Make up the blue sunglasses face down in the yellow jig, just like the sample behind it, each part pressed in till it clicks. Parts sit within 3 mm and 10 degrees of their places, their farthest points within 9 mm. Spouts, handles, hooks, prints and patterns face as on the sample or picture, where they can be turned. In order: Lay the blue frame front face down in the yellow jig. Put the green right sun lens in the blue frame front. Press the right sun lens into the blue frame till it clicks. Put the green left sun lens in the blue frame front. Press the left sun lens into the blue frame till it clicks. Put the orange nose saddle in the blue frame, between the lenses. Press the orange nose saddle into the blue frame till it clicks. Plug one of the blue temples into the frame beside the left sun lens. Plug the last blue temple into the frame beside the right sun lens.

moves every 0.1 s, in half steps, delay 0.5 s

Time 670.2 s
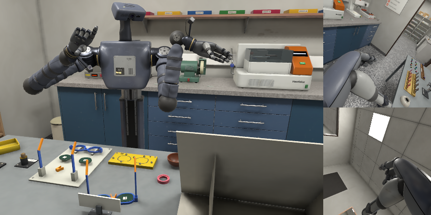C517 R423513466531511406550414507072t515488623i515606624m506544574r490540566l479539559e333568542 L565523509555546430421501438096t515512623i521394624m504394625r487393622l472396602e506581523

R473632526575520470500e508528524
R480614534567516475500e505524522
R485598538556514480500e504520519
R492578538549512484500e505516515
R494560534539510488500e504512512
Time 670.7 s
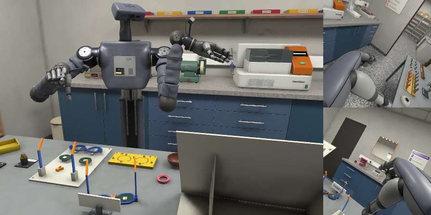C517 R408558456535572440504435424072t515488623i515606624m506544574r490540566l479539559e335579550 L565523509555546430421501438096t515512623i521394624m504394625r487393622l472396602e506581523

R496544528529506493500e503508509
R498530521519504496500e503506507
R500514512511502498500
hold
hold
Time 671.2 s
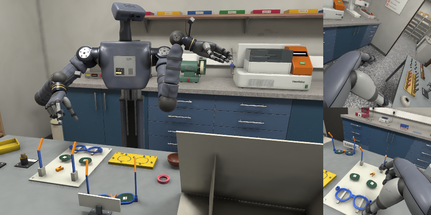C517 R404587468547586480483487402072t515488623i515606624m506544574r490540566l479539559e336585555 L565523509555546430421501438096t515512623i521394624m504394625r487393622l472396602e506581523

hold
hold
R501506496t500505501i500495501 L502502494498500506500
R499516490t500512501i500489501 L507504486494498513500
R500532481t500512501i500487501 L513506473491498521500
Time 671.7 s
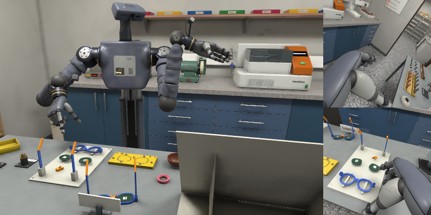C517 R404592472549587490480500402072t515488623i515606624m506544574r490540566l479539559e336585556 L565523509555546430421501438096t515512623i521394624m504394625r487393622l472396602e506581523

R500544474t500513500i500486500 L515508462488498528500
R502548472t500512500i500487500 L518510459485496533500
R502546472t500513500i500487500 L519510460485496533500
R502534479t500513500i500487500 L518510462485496533500
R500520488t500511500i500488500 L518512462485496533500
R501510496t500509500i500488500 L519512460485498533500
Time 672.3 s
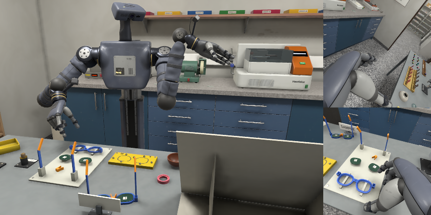C517 R404599468549587490480500402051t515501624i515591625m506544574r490540566l479539559e338587556 L567525504549549428423485438096t515512623i521394624m504394625r487393622l472396602e503576519

Rt500509500i500496500 L519510460485498533500
R500498500t500508500i500496500 L516510461485496533500
Rt501507498i501491498m500500499r500500499 L516512461485496533500
Rt500501500i500498500m500500501r500500499 L519512460485496533500
Rt500508498i500493498m500500499 L519512460485498533500
